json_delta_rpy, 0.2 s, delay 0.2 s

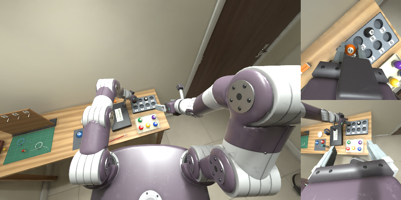R 363 -92 365, 54 42 -73, 42 -89 -21, 94. L 622 121 74, 42 -31 -85, -59 -80 0, 37. Base. Camera 14 -1 920, 57 -1 -82, -2 -100 0

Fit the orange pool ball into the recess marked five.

{"right": {"position": {"x": 0.1, "y": -0.5, "z": -0.1}}, "left": {"grip": 0.35}}
